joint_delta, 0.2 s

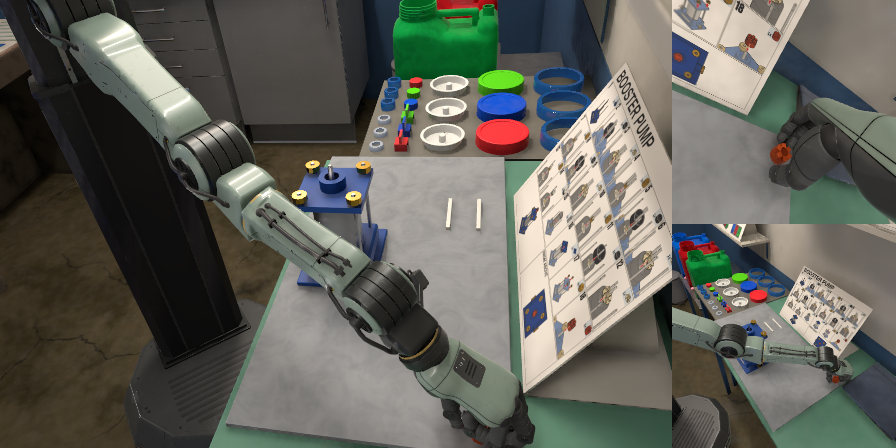R joints -14 60 25 16 -51 -28, 855 255 830, 0 0 -100, 82 58 0, 42, tips 19 26 149, 31 87 150, 8 87 150, -13 49 79. Torso joints 586. Base. Camera 1186 -53 1548, -73 31 -61, 48 87 -13

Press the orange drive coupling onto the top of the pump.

R500500500500502500500t500500500i500500500m500500500r500500500 B500500500
